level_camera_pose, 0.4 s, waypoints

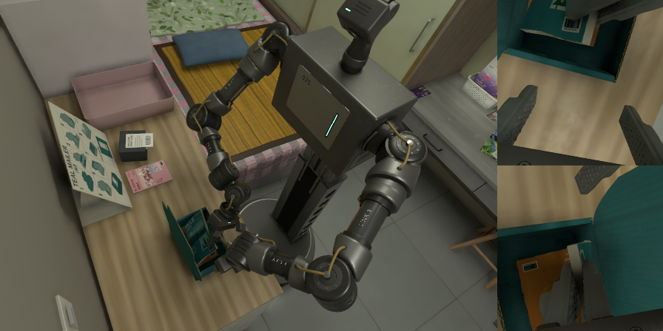R 22 1090 414, -35 76 -54, -66 -61 -44, 8. L 82 1091 349, -11 98 17, 83 -1 56, 84. Base. Camera 1227, 11 82 57, 99 -14 0
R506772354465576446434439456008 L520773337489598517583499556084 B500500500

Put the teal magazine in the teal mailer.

R503784351469580449430444455022
